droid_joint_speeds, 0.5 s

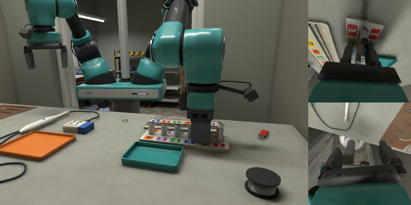R joints -22 34 112 -26 46 24, 566 -100 172, 0 0 -100, 31 -95 0, 94. L joints 8 58 65 -24 56 86, 771 393 24, 0 0 -100, 99 -17 0, 34. Camera 1236 352 217, -96 -14 -25, -14 99 -2

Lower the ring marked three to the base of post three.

[0.00, 0.00, 0.00, 0.00, 0.00, 0.00, 0.00, -0.06, -0.13, 0.11, 0.01, 0.04, 0.06, 0.64]
